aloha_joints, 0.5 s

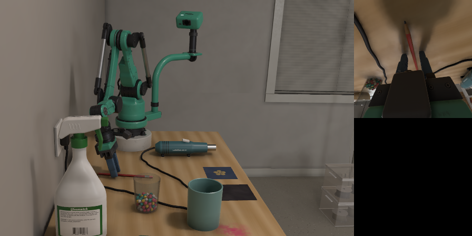R joints 64 31 159 15 92 81, 157 -221 17, 21 15 -97, -57 82 0, 25. Camera 956 -952 489, -60 75 -27, 78 63 4
[1.124, 0.533, 2.768, 0.261, 1.612, 1.412, 0.33]

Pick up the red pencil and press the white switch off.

[1.123, 0.552, 2.786, 0.261, 1.612, 1.413, 0.00]
